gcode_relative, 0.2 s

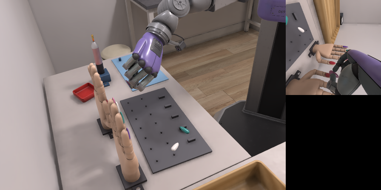R 740 -293 955, 51 -59 -63, 77 63 4, 0, tips 18 37 104, 19 57 103, 7 33 78, -8 30 70, -17 31 62. Base. Camera 1126 35 1312, -64 -47 -61, -52 85 -11

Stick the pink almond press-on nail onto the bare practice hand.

G91 G1 X6.1 Y-13.4 Z13.6 A-6.3 B-4.2 C2.5 S0.0
